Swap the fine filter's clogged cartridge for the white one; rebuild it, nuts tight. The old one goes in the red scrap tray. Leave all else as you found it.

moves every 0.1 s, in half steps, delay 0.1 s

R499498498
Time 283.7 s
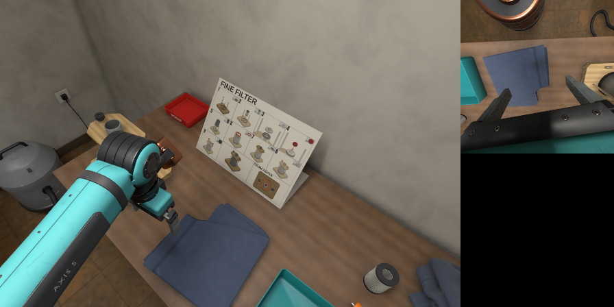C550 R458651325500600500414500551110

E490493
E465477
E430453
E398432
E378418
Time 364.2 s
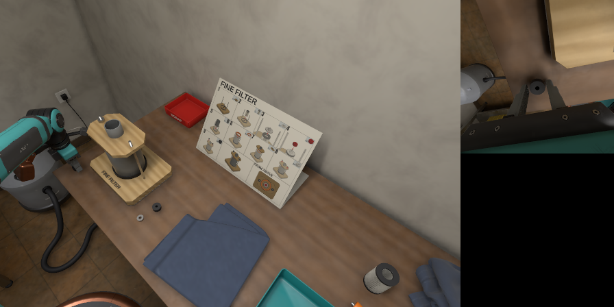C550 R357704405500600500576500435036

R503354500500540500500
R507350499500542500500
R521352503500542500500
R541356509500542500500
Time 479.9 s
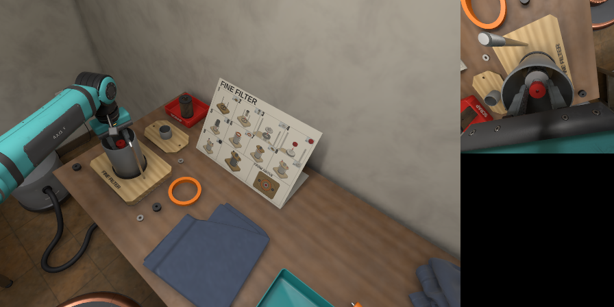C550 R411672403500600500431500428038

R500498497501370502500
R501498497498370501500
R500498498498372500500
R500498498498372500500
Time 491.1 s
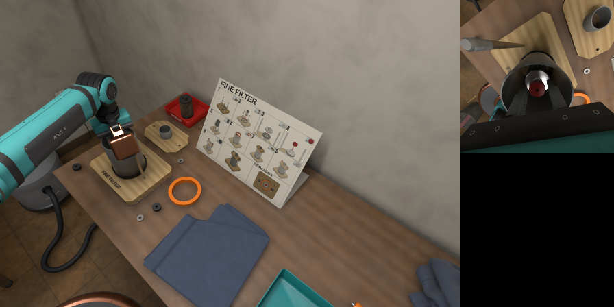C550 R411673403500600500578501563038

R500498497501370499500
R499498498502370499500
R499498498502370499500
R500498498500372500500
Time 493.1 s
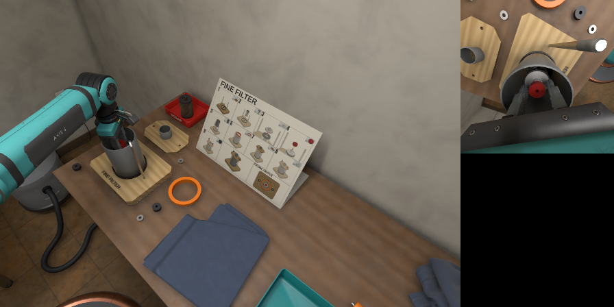C550 R411673403500600501506501400038

R500498498498372500500
R501498498500374500500
R499498497500404500500
R500496497500448500500
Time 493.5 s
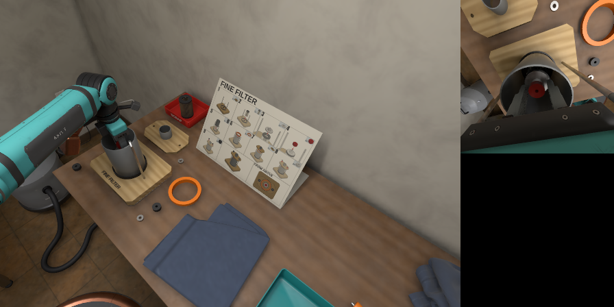C550 R411673403500600500576501435038

R500498497499484498500
hold
hold
R499496498500546500462
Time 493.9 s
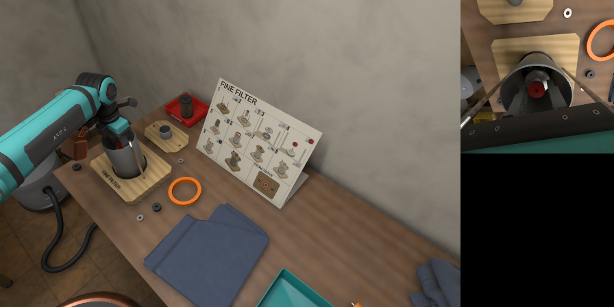C550 R411673403500600500584500446038

R499496498500592500500
R500498497500624500500
R503498497500630500500
R502498497500630500500
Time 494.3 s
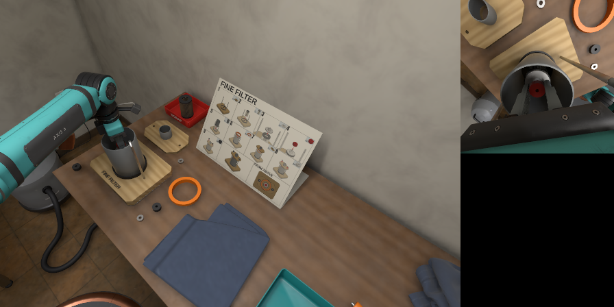C550 R411673403500600500544500410028

R501498496500630500500
R503498496500630500500
R502498496500630500500
R501498498500630500500
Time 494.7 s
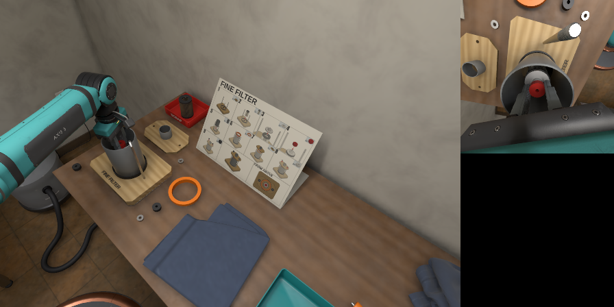C550 R411673403500600500465500406028

R503498496500628500500
R502498496500628500500
R501498496500628500500
R502498496500630500500
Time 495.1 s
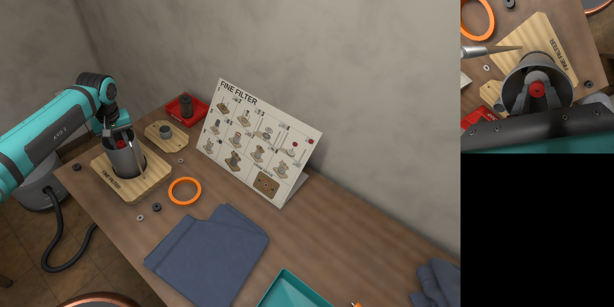C550 R411673403500600500408500461028

R501498496500630500500
R502498496500630500500
R502498496500628500500
R501498496500628500500
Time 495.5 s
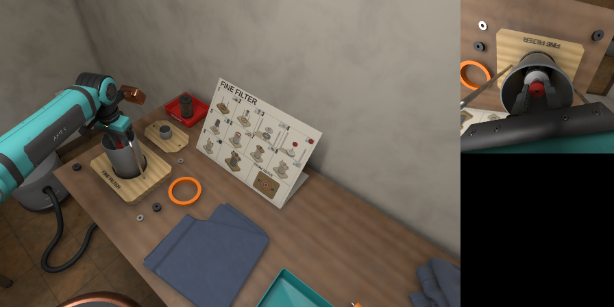C550 R411673403500600501409500541028

R500498496500630500500
R502498496500630500500
R501498496500630500500
R502498496500628500500
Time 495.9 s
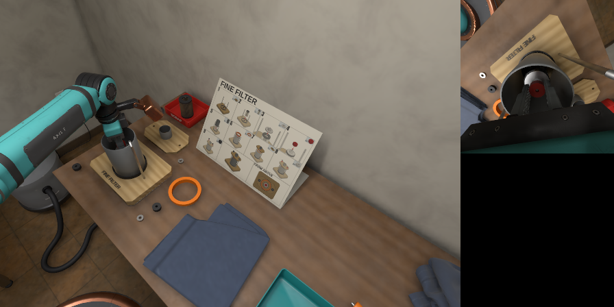C550 R411673403500600500467500595028

R501498496500628500500
R500498496500630500500
R501498496500630500500
R501498497500630500500
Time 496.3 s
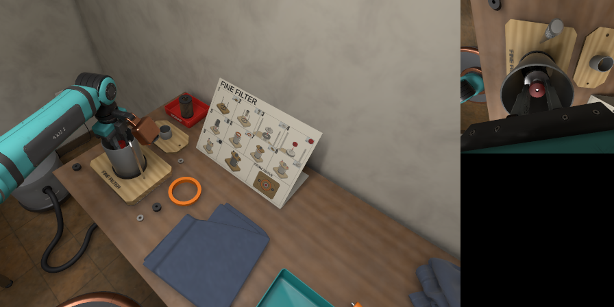C550 R411673403500600500547500589028

R501498497500628500500
R500498497500628500500
R499498497500596500500
R501498496500552500500
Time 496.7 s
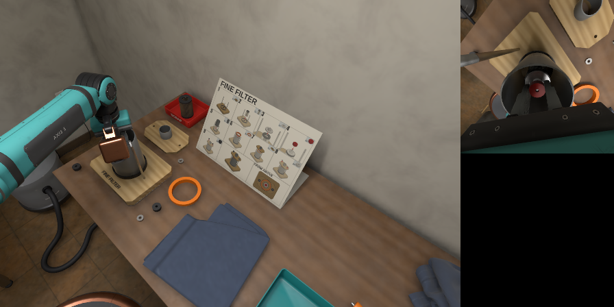C550 R411673403500600500596500528028

R501498496500516500500
hold
hold
R501498496500454500510
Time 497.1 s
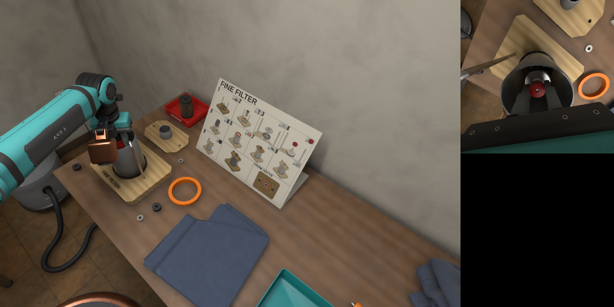C550 R411673403500600500599500514028

R501498496500408500500
R500498498500374500500
R501498498500370500500
R501498498500370500500
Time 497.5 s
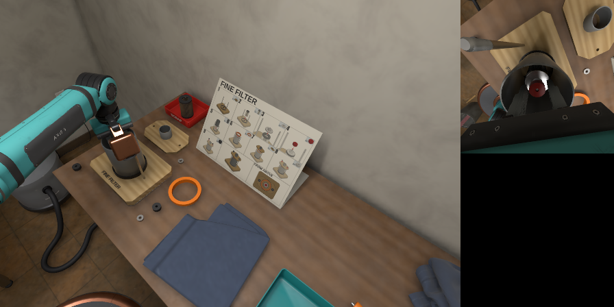C550 R411673403500600500577500564038

R500496497500370500500
R499496498500372500500
R499496498502372499500
R500498498502372500500
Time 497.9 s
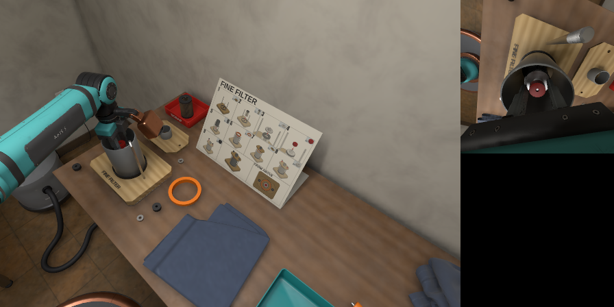C550 R411673403500600499507501600038

R500498496502370500500
R500498498500370500500
R501498498500370500500
R501498498502372501500
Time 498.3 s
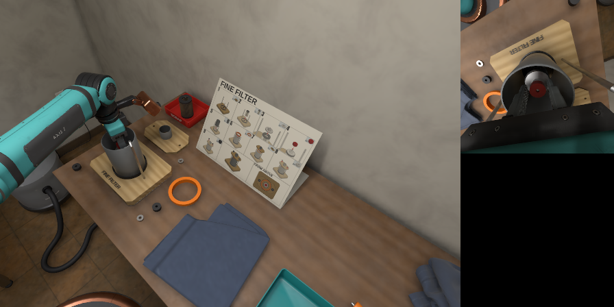C550 R411673403501600500432501573038

R500498497501372502500
R501496497501372502500
R499496498500370500500
R500498498500370500500
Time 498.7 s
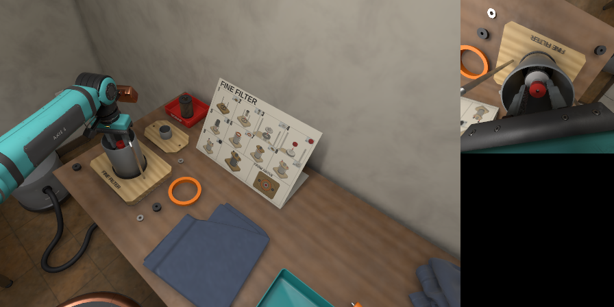C550 R411673403500600500400500501038

R500498498500372502500
R501498498499372502500
R501498498499372502500
R500498497500370500500
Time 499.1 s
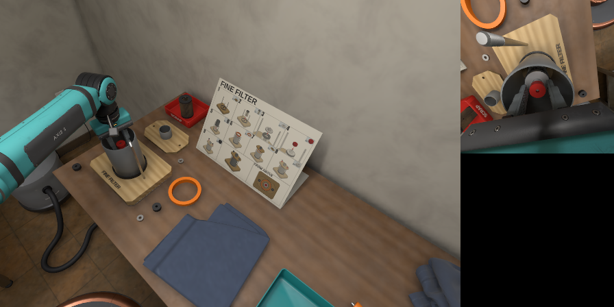C550 R411673403500600500431500428038

R500498497500370500500
R501496497500370500500
R500498498498372500500
R500498498498372502500
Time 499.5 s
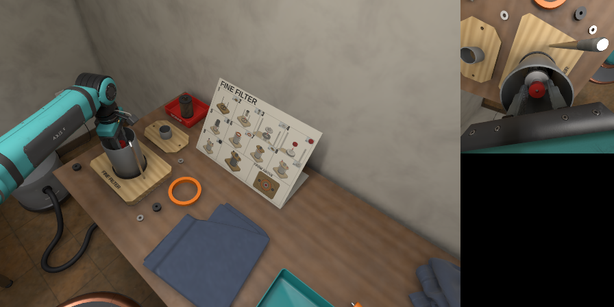C550 R411673403500600500506500400038

R500498498500372502500
R501496498500372500500
R499496497500404500500
R500498497499448499500
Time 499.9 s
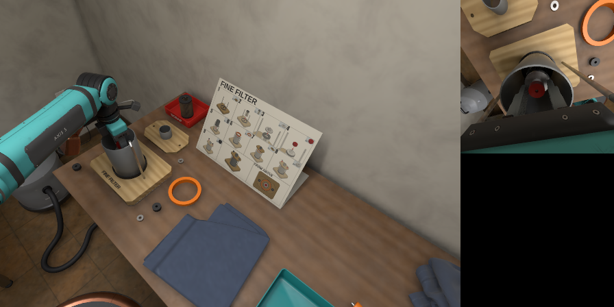C550 R411673403500600500576501435038

hold
hold
R499498498500500500500
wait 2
R501496497500546500462
